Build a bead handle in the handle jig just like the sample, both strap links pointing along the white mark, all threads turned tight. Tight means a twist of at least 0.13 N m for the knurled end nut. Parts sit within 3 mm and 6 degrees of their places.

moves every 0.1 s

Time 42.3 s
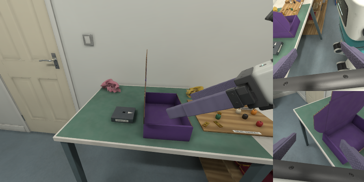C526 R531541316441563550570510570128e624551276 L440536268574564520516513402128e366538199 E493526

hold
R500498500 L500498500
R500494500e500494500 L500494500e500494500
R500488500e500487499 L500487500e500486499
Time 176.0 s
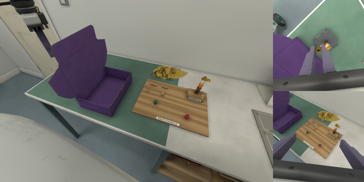C547 R575534288479564574598510520128e630544204 L399575377499600499439500579016e389520304 E527547

L501550504501488499500
L502543510500488499500e502515505
L505535517500489500500e511510514
L507526523500490500500e519503519
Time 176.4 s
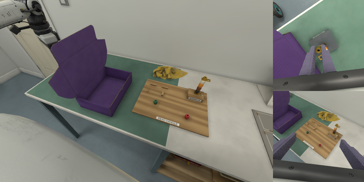C547 R575534288479564574598509520128e630544204 L400593382500600499426501567016e390526307 E527547

L508515528501491500500e526497523
L507507524501492500500
L504503516501495500500
L502501509501498500500
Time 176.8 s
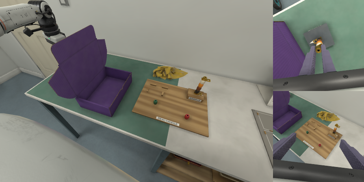C547 R575534288479563574598510520128e630544203 L402596391500600500419501559016e400526316 E527547

L501500505
hold
hold
hold
L499501500500499500500
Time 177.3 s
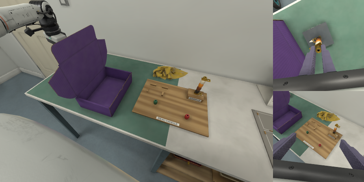C547 R575534288479563574598510520128e630544204 L403596392500600500419500559016e401526317 E527547

L500504500
L500506500
L500507500
L500507501
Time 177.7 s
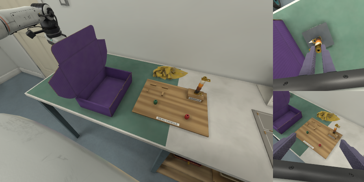C547 R575534288479563574598510520128e630544204 L403599392500600500419500559016e401527317 E527547

L500506501
L500505500
L500503500
hold
L500502500
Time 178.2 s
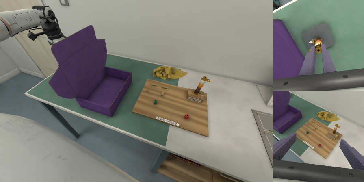C547 R575534288479563574598510520128e630544204 L403600392500600500419500559016e401527317 E527547

hold
hold
L500502500500522500500
L500502500500543500500
L499502500500551500500
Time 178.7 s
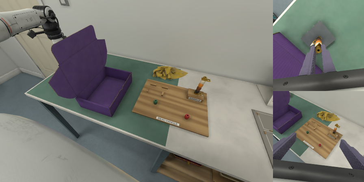C547 R575534288479563574598510520128e630544204 L403600392500600500449500586016e401528317 E527547

L499502500500551500500
L499502500500551500500
L499502500500552500500
L499502500500552500500
